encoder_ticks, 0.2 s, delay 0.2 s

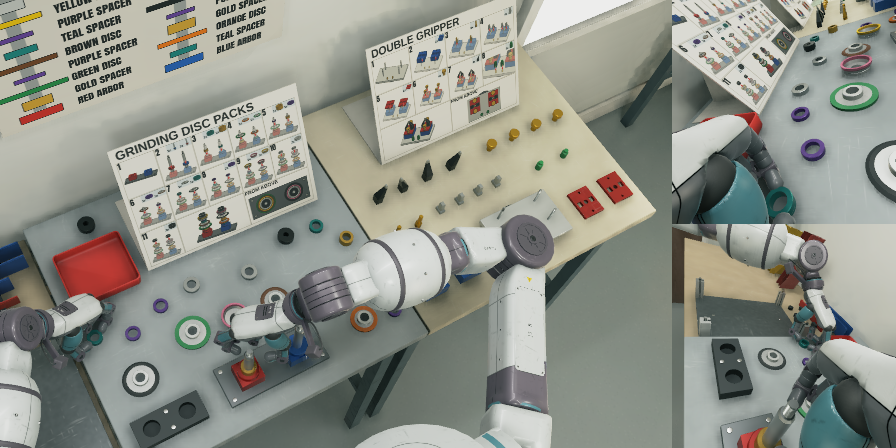R joints 124 42 -73 128 84 -69 42, 561 45 117, -15 11 -98, 64 77 -1, 27, tips 24 25 134, 25 90 135, 8 55 89. L joints 121 60 -85 89 116 -64 -33, 782 294 -2, -15 -9 -98, -51 86 0, 13, tips 24 -34 132, 26 -81 134, 9 -54 89. Torso joints 280. Base. Camera 86 334 1676, 36 -33 -87, -50 -86 11
3462,2529,1220,3508,3003,1267,2521,27,24,25,134,25,90,135,8,55,89,3426,2726,1085,3056,3365,1316,1668,13,24,-34,132,26,-81,134,9,-54,89,280,0,0,2048

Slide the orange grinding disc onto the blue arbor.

3494,2618,1281,3506,3126,1234,2436,26,24,26,134,25,91,135,8,54,93,3453,2727,1076,3079,3369,1310,1691,0,25,-43,129,28,-70,130,9,-54,83,281,0,0,2048
